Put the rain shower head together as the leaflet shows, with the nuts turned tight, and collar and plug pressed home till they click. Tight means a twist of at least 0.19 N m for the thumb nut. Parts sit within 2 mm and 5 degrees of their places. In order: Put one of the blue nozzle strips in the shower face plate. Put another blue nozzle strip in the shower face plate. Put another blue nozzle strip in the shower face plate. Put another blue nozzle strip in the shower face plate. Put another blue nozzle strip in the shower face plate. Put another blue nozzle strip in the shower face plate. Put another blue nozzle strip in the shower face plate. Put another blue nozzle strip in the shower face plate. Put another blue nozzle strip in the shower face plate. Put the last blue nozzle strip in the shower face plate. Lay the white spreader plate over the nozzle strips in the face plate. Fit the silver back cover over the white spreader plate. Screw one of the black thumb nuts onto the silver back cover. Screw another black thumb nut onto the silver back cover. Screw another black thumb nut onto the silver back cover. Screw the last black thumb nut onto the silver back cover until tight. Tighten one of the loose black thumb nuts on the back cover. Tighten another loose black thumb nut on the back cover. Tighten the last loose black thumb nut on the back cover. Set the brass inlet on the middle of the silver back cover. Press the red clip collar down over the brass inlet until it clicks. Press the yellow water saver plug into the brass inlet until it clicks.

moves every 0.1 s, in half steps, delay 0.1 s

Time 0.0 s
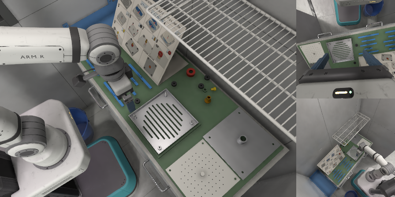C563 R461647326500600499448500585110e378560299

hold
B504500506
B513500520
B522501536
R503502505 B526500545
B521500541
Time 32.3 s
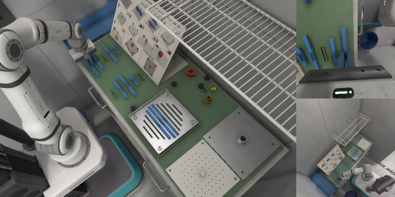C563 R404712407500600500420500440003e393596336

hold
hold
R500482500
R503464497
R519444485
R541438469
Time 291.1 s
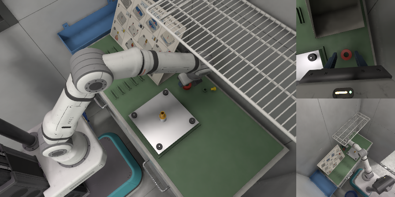C563 R519706373486597519578499563056e448615330

R503492497479412474500
R504492499483418474500
R502494501490438480500
R502496501494462487500
R502498501496482492500
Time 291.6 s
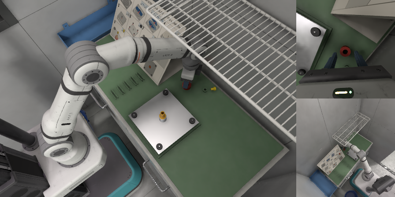C563 R520705372498600501525500597056e444613334

R500498500
hold
hold
R501512498
R501526496
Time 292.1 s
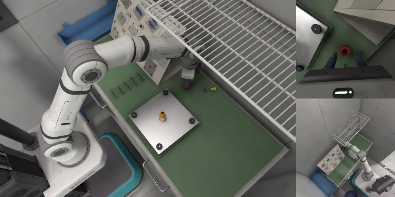C563 R520706372500600500523500597056e444613334

R501536496
R501538498
R501534498
R501526498
R498512499
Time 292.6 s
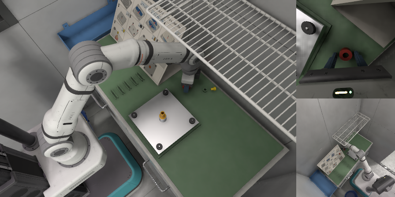C563 R521715372500600500523500597056e446615335

R498504499
hold
R500500500500500500460
R500498500500500500460
R500498500500500500460
R500500500500500500460
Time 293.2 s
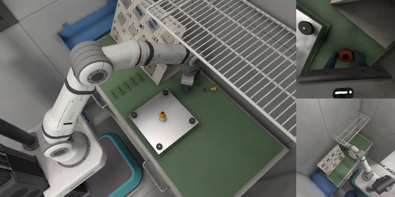C563 R520715372500600500523500597049e446615335

R500500500500500500460
R500500500500500500490
R500500500500500500490
R500500500500500500490
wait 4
R498486499
R496470494
R486454472500504500500
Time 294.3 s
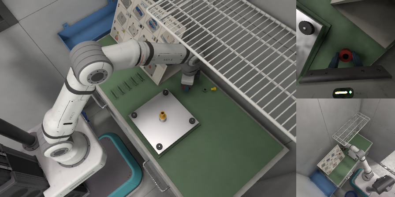C563 R520713372500600500523500597040e445614334

R475448446500508500500
R464446428500512500500
R461446420500512500500
R461448420499512502500
R459448418499512502500
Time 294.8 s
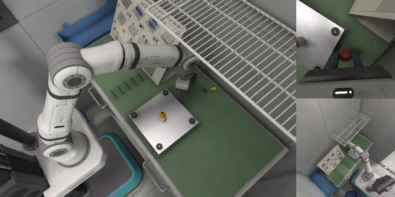C563 R511699354500600500532500595040e432603323

R459452418499514502500
R458456415500514500500
R458472415498512499500
R461488418497512501500
R471500440499510502500
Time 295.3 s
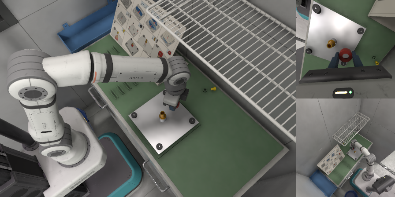C563 R500690332500600500543500590040e417596313

R483504463499506502500
R491504482
hold
hold
hold
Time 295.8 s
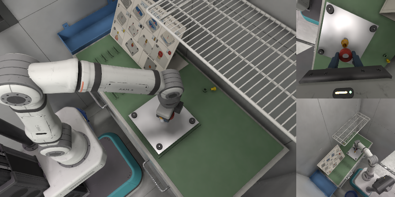C563 R498691327499600500546500589040e415596311

R489500507
R477502512
R470508516
R472514514
R482522509
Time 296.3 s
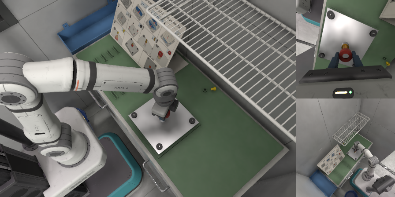C563 R493692330500600500546500589040e411595312

R493526502
R498524499
R500516500
R500508500
hold
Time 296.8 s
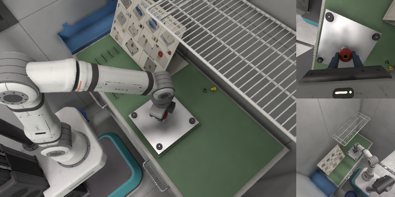C563 R492697330499600500546500589040e413595312

hold
hold
R500508500
R500520500
R500526500
R500524500
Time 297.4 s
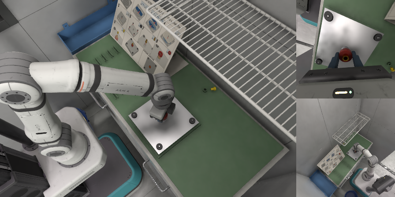C563 R492701330499600500546500589040e415596312

R498520499
R501518498
R500520500
R500526500
hold
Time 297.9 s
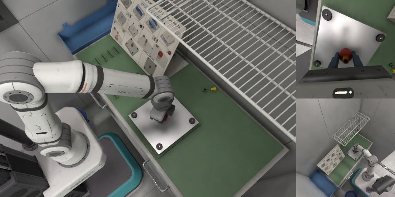C563 R492703330500600500546500589040e416596313

R500522500500500500500
hold
hold
R500512500
R500506500
R500500500
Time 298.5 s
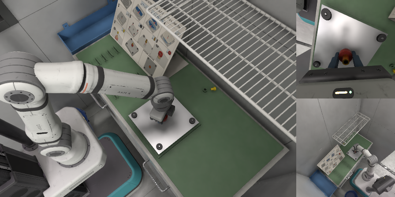C563 R492704330500600500546500589040e416596313

R500494500
hold
hold
R500496500
R500498500500500500516
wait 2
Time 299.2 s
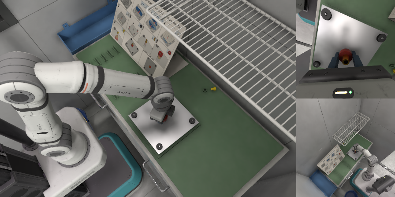C563 R492704330500600500546500589045e416596313

hold
hold
hold
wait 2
R500484500
R502464501
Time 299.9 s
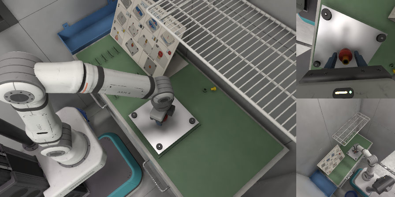C563 R492703330500600500546500589056e415596312

R514438509499496497500
R531428521497492495500
R561450539497482491500
R584484552494474487471
R597514558494470486500
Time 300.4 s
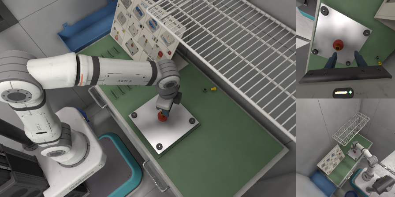C563 R503690337507600498535500594056e418597315

R596526560495470484500
R594532560497472482500
R596534560497472482500
R596536560500470481500
R594536560500470481500
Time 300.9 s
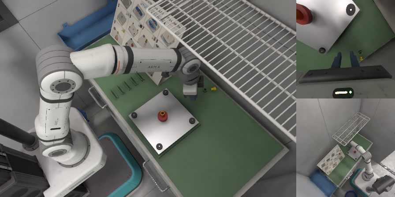C563 R529697353521598498509500600027e436605324

R592534559500472481500
R587532557501474484500
R568524545502480486500
R543516529501486490500
R521508513
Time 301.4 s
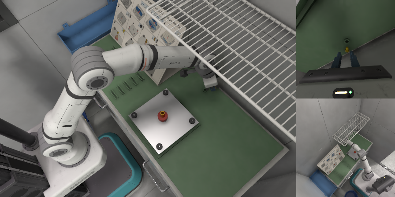C563 R548704365533594504489500599027e449616331

hold
hold
hold
R506512500
R512524502500502500500
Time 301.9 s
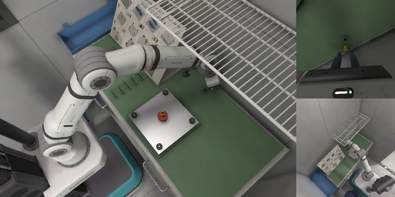C563 R550706366534594504488500599027e450617331

R512534502500504500500
R508532501
R504530499
R502524501
R500512500
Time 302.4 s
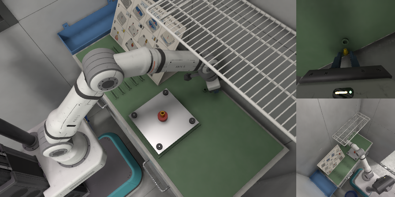C563 R551714366534594503490500599027e454620333

hold
hold
R500500500500500500473
hold
hold
hold
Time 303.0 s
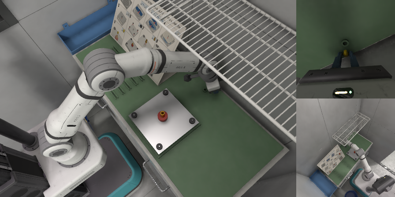C563 R552714366534594503489500599016e454620333

hold
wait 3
R500486500
R499472497500494500500
R494472494500466500500
R487482489500434500500
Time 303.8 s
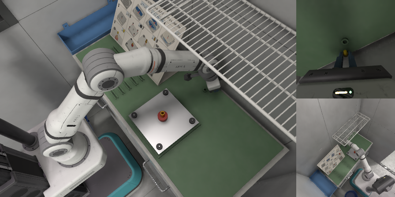C563 R551711366534594505485500599015e452619331

R484492484500416500500
R480498483500412500500
R478500483500406500500
R476500482500400500500
R475500479500398500500
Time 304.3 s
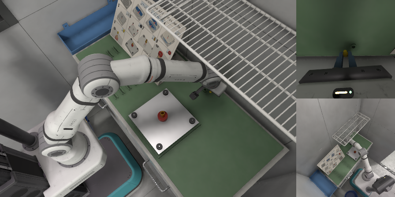C563 R546709362520594527420500559015e453617323

R474500477500396500500
R472500476500396500500
R473500474500396500500
R476502478500406500500
R481504481500420500500
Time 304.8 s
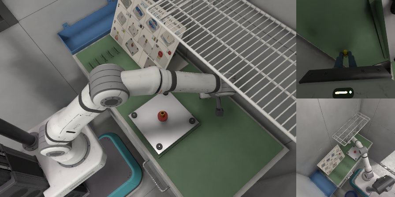C563 R539709355487594532407500463015e461623320

R488510486500446500500
R492516491500474500500
R496520494
R499520497
R500516500
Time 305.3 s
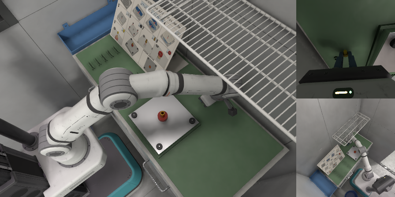C563 R537713353480594528419500441015e464627321

hold
hold
R500502500500500500512
hold
hold
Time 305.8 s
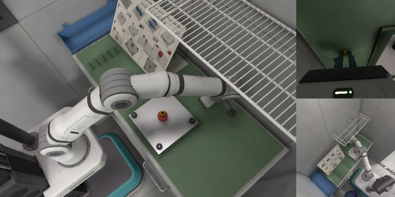C563 R537714353480594528419500441021e464627321

R500500500
hold
hold
R500484500
R500468500500504500500
R502458501496528499500
